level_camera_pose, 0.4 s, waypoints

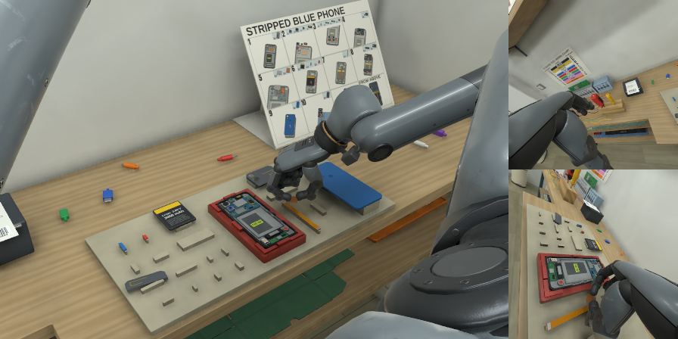R 79 608 828, 1 100 1, -98 1 21, 0, tips 17 34 107, 25 57 109, 6 44 67, -13 42 60. L -257 215 368, 0 100 0, 90 0 -43, 96, tips 17 13 122, 29 -106 123, 6 -107 125, -18 -107 121. Base. Camera 662, 0 55 84, 100 -1 0
R520652457501600501402501521000t500500500i500500500m500500500r500500500 L436554342500600500590500457096t500500500i500500500m500500500r500500500 B500500500

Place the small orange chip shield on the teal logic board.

R505652461501600501403501474000t501502499i500498499m500500501
